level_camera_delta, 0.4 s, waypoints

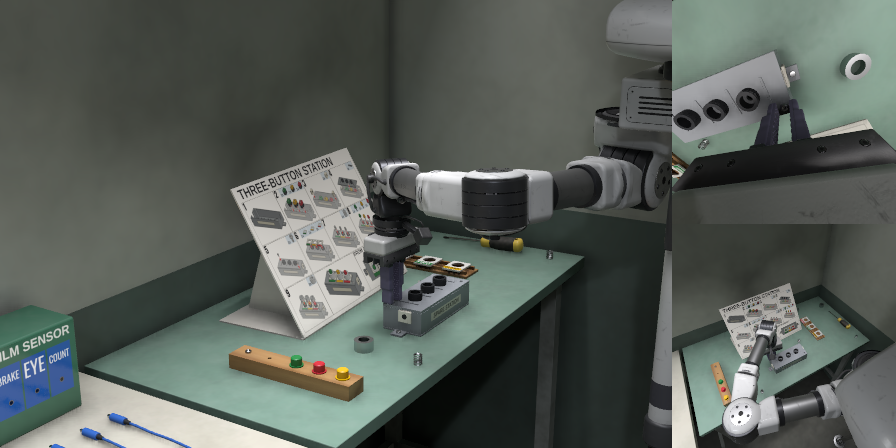R 95 610 1635, 0 100 0, -64 0 -77, 16. Camera 675, 0 28 96, 100 1 0

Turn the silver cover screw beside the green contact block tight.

R500500500500392500500
